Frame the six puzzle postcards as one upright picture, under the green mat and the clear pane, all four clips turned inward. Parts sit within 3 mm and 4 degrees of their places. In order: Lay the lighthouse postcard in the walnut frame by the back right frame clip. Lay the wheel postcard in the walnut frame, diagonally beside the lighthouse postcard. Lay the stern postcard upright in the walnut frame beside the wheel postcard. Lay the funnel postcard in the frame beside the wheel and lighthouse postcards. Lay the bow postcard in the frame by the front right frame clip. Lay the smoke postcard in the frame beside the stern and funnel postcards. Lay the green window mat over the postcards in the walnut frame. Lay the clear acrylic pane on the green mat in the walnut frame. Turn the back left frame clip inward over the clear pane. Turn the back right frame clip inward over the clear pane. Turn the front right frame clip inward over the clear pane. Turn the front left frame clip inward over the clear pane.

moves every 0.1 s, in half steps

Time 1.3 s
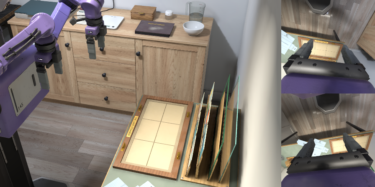C537 R415673507500600500526500597094e377634434 L449678568500600500525500597094e411644640

hold
R500496500 L500496500
R500484500e500484500 L500484500e500484500
R500468500e500468500 L500468500e500468500
R500450500e500452500 L500450500e500450500
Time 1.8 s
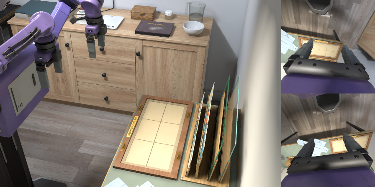C537 R415672507500600500526500597094e377632434 L449676568500600500525500597094e411642640

R498436500e498442502 L498436500e498440498
R498432500e498438502 L498432500e498438498
R500432500e498438502 L500432500e498438498
R500436500e498440502 L500438500e500440498
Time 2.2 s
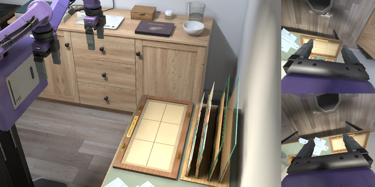C537 R415661507500600500526500597094e376623435 L449666568500600500525500597094e411633640

R500442500e500442500 L500442500e500442500
R500442500e500442500 L500442500e500442500
R500444500e500442500 L500442500e500442500
R500442500e500442500 L500442500e500442500
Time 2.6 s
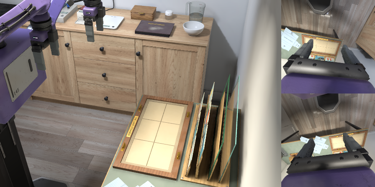C537 R415652507500600500526500597094e376614435 L449657568500600500525500597094e411624639

R500444500e500442500 L500444500e500442500
R500450500e502444498 L500450500e502446502
R500464500e504454496 L500464500e504456504
L500480500
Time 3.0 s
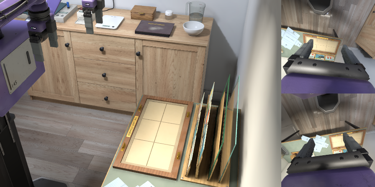C537 R415644507500600500526500597094e376605435 L449648568500600500525500597094e411615640

hold
hold
hold
hold
B502500499
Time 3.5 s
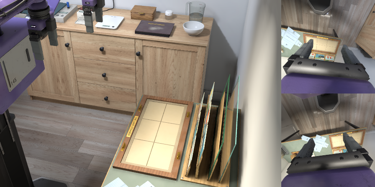C537 R415643507500600500526500597094e377603434 L449648568500600500525500597094e411614640

B510500495
B524500487
R506500498 B539499479
R514502493 B551499472
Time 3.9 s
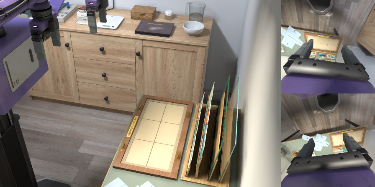C537 R420643504501600500529500596094e381603431 L456647563501600499528500596094e422614636

L517504490 B560498469
B565498467
B567498466
B564498468
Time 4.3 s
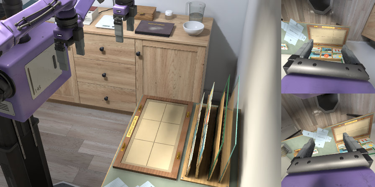C537 R443643489500600500537500593094e396603421 L485648544500600500537500593094e455613621

B557498470
B547499475
B535499483
R493498504 L491496506 B521500490
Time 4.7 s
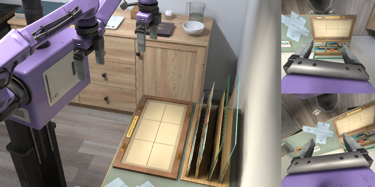C537 R459643476500600500544500590094e406603412 L504648528500600500543500590094e480613607

hold
hold
hold
hold
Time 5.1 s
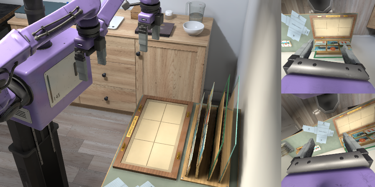C537 R459643476500600500544500590094e407603411 L504647528500600499544500590094e482613606

hold
hold
hold
hold
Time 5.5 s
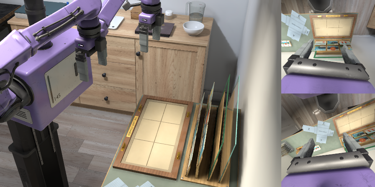C537 R460643475500600500544500590094e407603411 L505648527500600500544500590094e482614606

hold
E507504
E529517
E560534
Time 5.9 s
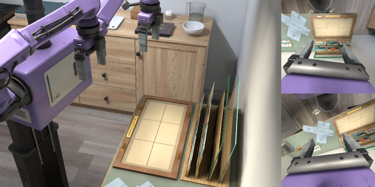C537 R459643475500600500544500590094e407603411 L505647528500600500544500590094e482613606

E587549
E595554
E581546
hold
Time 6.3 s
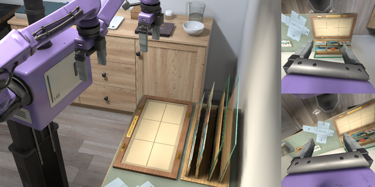C537 R459643475500600500544500590094e407603411 L505647527500600500544500590094e482613606

hold
hold
hold
hold
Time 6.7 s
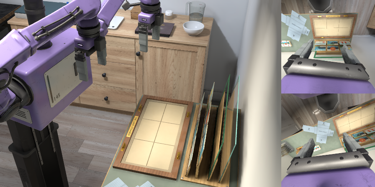C537 R459643475500600500544500590094e407603411 L505647527500600500544500590094e482613606

hold
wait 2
L509504498498498498500
L524510495498496491500
L545518489495490485500
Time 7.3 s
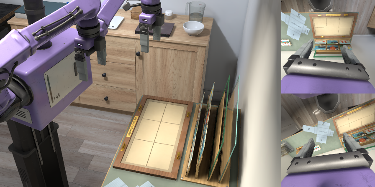C537 R459643475500600500544500590094e407603411 L507648527502600499543500590094e483614606

L571526484491486476500
L594532478486482467500
L616536473480478459500
L634538466473476452500
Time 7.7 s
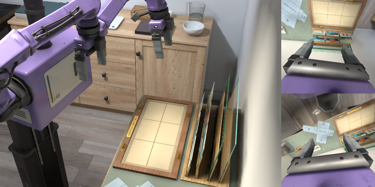C537 R459643475500600500544500590094e407603411 L521653524520598493534500594094e485616606

L645536458466474446500
L653532452459476443500
L650526443451478441500
L643522437445484442500
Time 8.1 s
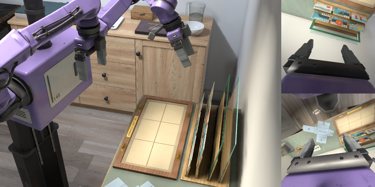C537 R459643475500600500544500590094e407603411 L544658516549584478523512597094e489622607

L627516430438492444500
L605512426433500450500
L578508420429512457500e519560518
L545510419430522465500e512558521
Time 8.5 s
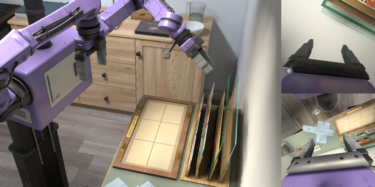C537 R459643475500600500544500590094e407603411 L561661505568557453529538588094e494631609

L515504417437536467500e509550516
L495476413462554447500e507528506
L478448408491572423500e506498491
L460438408518580404500e504472480
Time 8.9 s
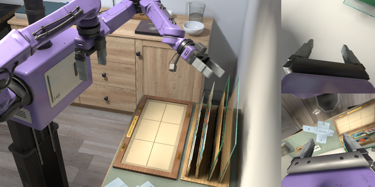C537 R459643475500600500544500590094e407603411 L562657491562527426563540567094e495636610

L442454415533584399500e503464476
L430480431542580404500
L429508449545574417500
L435528468545566430500
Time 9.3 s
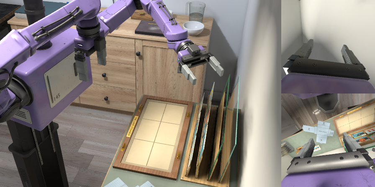C537 R459643475500600500544500590094e407603411 L551653480537519409593488535094e495630606

L444540484543556441500e497472483
L456544495538546453500e498478487
L467540501534536464500e498484489
L479532504525524477500e500488492
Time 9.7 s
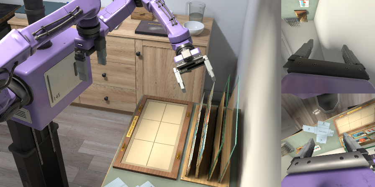C537 R459643475500600500544500590094e407603411 L544660479520531407591459506094e495626603

L489520504515514487500e499492494
hold
hold
hold
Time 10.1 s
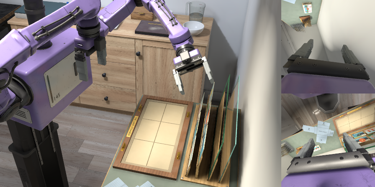C537 R459643475500600500544500590094e407603411 L544662480518534408589455500094e495625603

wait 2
L504506503502502500500
L516522513508504500500
L534550532520506500500e510508492
L556584556534510503500e515512489
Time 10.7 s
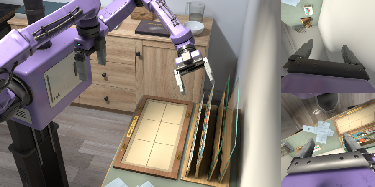C537 R459643475500600500544500590094e407603411 L545664481516538409589455497094e495625602

L575622591550510506500e519518488
L590654631565508509500e522520484
L599678675581504512500e522522484
L600686718594498517500e524524480
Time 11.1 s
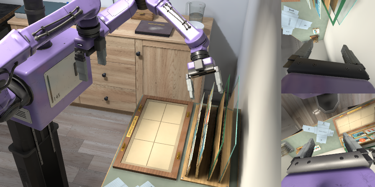C537 R459643475500600500544500590094e407603411 L558685498510564423590462480094e498629601

L595680756604492519500e524526480
L580654776606486520500e522524482
L565620772602482519500e520522482
L546582744589482514500e517518485
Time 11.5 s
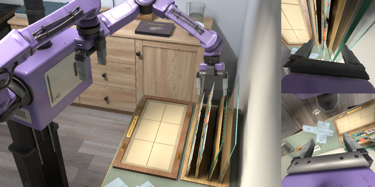C537 R459643475500600500544500590094e407603411 L572711538504594467594486470094e502633598

L530550692571484510500e513514486
L517524626548490506500e508508491
L509510567526494503500
hold
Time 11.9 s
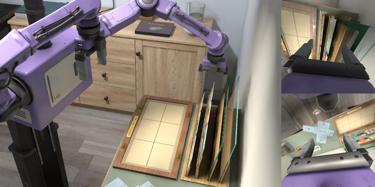C537 R459643475500600500544500590094e407603411 L576717563500600498597499475094e503635597

hold
hold
hold
L498516498500500500468
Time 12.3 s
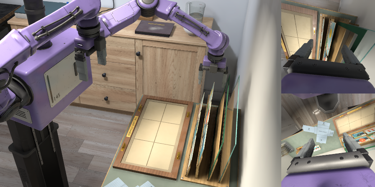C537 R459643475500600500544500590094e407603411 L576718564500600500597500475094e503635597

L496532497500500500460
L496550497502500500460
L496556497500500500479
L498554498
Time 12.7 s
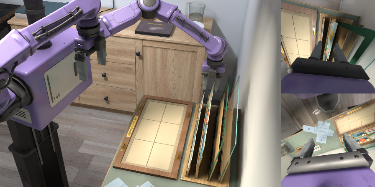C537 R459643475500600500544500590094e407603411 L575725564500600500597500475040e505637596

L498546500
L500530500
hold
hold
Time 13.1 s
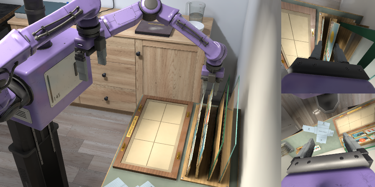C537 R459643475500600500544500590094e407603411 L575730564500600500597500475040e506639595

L500500500500500498484
hold
hold
hold
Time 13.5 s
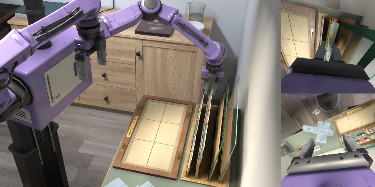C537 R459643475500600500544500590094e407603411 L575730564501600500597499475024e506639595

hold
L498500500500500500476
hold
hold
hold
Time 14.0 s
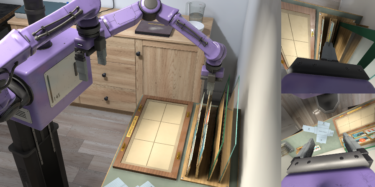C537 R459643475500600500544500590094e407603411 L575730564501600500597499475001e506639595

L500496500
L500482500
L498462500
L489442496
L475432491
